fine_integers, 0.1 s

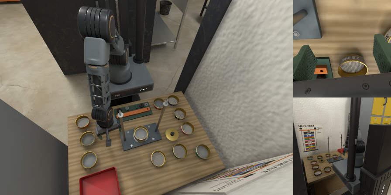R 389 -135 79, 9 2 -100, 11 -99 -1, 94. Base. Camera 689 -90 807, -52 25 -82, 33 94 8
38867,-13480,7866,-31227,-1671,-1345,9400,0,0,0

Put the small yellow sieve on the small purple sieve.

41336,-18701,7162,-31319,-1678,-870,9400,0,0,0
